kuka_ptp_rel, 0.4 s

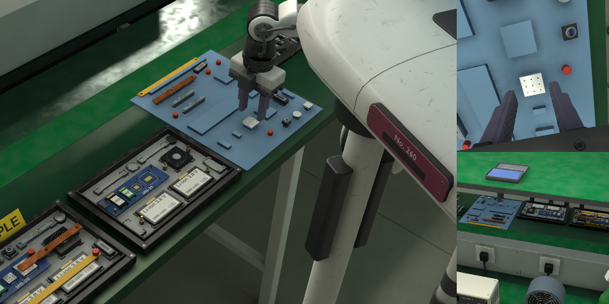R joints 62 98 -100 124 -89 77 -54, 643 -11 47, 1 0 -100, -91 -42 -1, 39. Torso joints 578. Base. Camera -419 656 1040, 64 -37 -67, -44 -89 7

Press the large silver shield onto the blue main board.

PTP_REL {A1 -0.45, A2 -1.39, A3 -2.50, A4 -0.47, A5 -2.47, A6 -1.35, A7 0.27}
